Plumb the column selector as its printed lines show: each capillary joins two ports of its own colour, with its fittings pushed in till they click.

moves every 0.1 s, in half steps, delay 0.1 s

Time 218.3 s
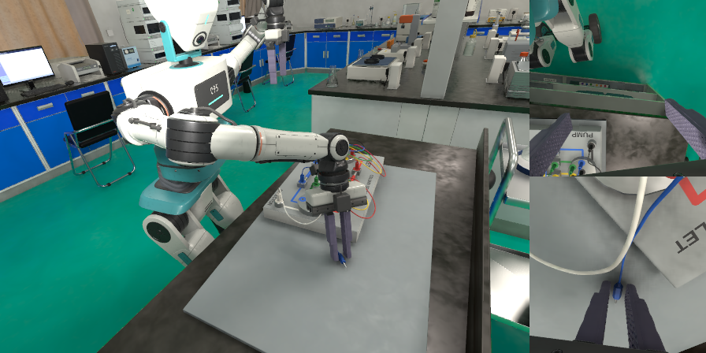C532 R532637374506595469598500520021e463549366 L507568540500600500531500595128e485535604

R500500500500500500479
hold
hold
hold
hold
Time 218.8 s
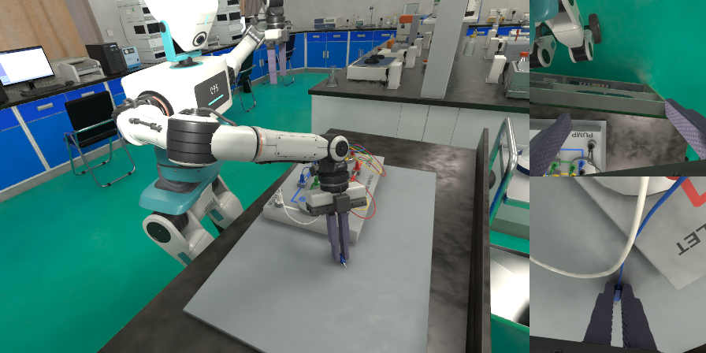C532 R532637374506595469598500520011e463549366 L507568540500600500531500595128e485535604

hold
R500470503
R499440504500504500500
R495420514500522500500
R488414524499542501500
R489418528499560501500e523462534
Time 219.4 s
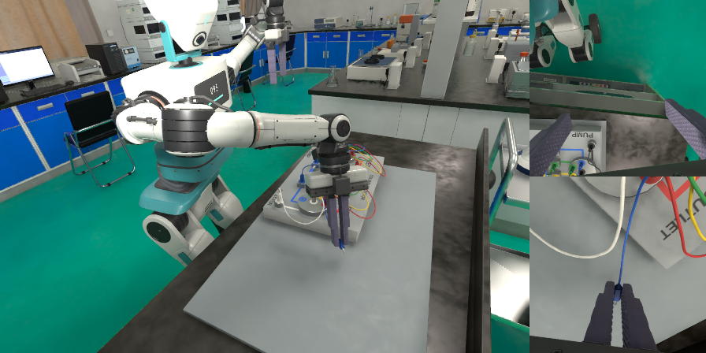C532 R531624376503595468600500509011e462545366 L506568540500600500531500595128e485535604

R488432527500570500500e529466539
R489440528500574500500
R486442531500574500500
R485446536501574499500
R484454540503574497500
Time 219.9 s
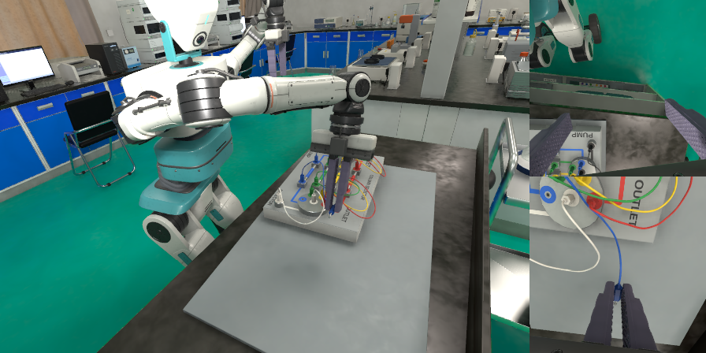C532 R528606385483595473584500445011e469537376 L507568540500600500531500595128e485535604

R482462544512570487500
R481470546519566474500
R480478544522560463500
R481484543520556456500
R482490544516556452500e405490437
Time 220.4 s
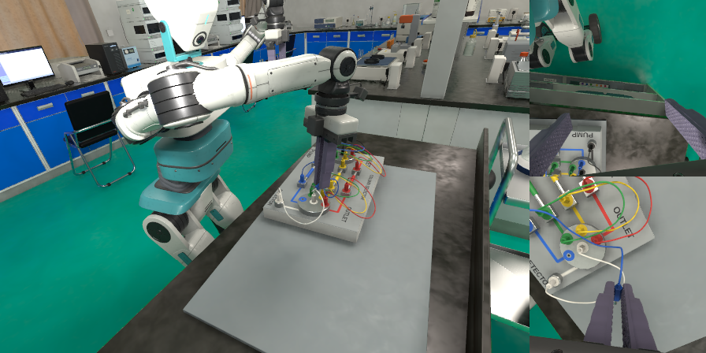C532 R523597397495600497536499407011e461533369 L506568540500600500531500595128e485535604

R481494546512556450500
R480498547505554449500
R481502546499554449500
R482504544495552453500
R481506543492550456500
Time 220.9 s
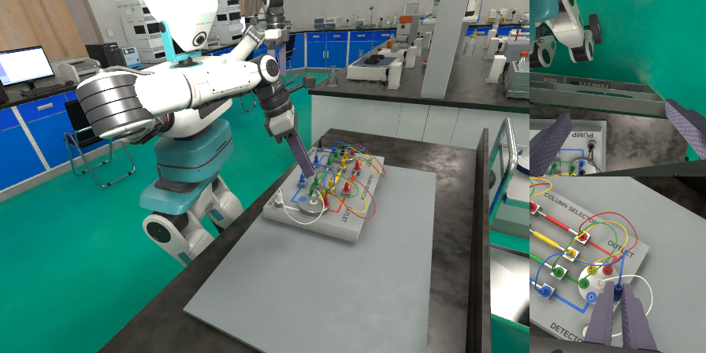C532 R518596409541591492484499401011e441530358 L506568540500600500531500595128e485535604

R482510541486550456500e576470557
R485512541481550457500
R489524534478548457500
R493538521472544457500
R497548514475534462500e619538653
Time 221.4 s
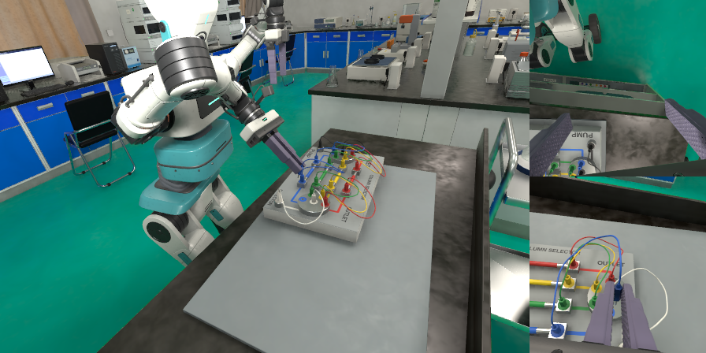C532 R514601419562564455443499418011e464523378 L507568541500600500531500595128e485535604

R504556504483520472500e577544613
R507556496491510486500e542546563
R507550493e522538524
R506534494500502500500
R503516497
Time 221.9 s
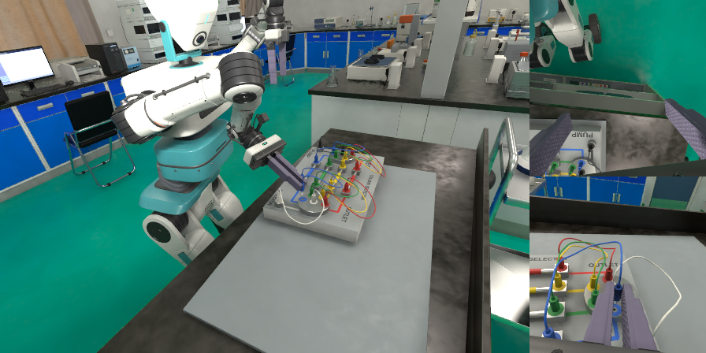C532 R515615419565546439431500427011e484535404 L507568540500600500531500595128e485535604

hold
R499500499
hold
R500504500
R500510500
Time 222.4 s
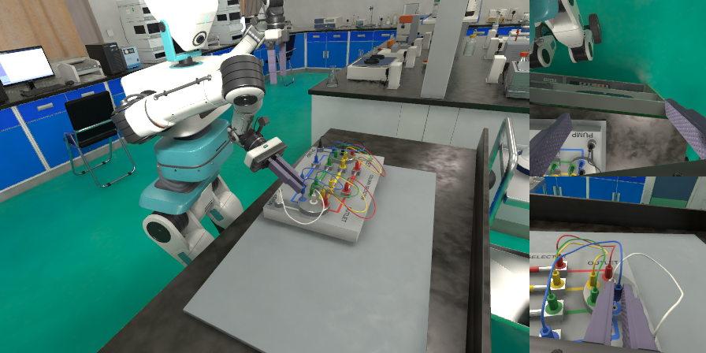C532 R515616419565546439431500427011e484535404 L506568540500600500531500595128e485535604

R500514500
R500510500
R500508500
R500508500
R499508499
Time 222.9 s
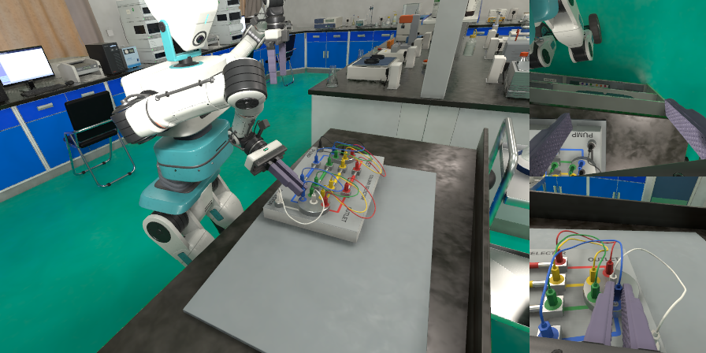C532 R515618419565546439431500427011e485537404 L506568541500600500531500595128e485535604

hold
hold
R499510499500500503500
R499516499
R499518499501500504500
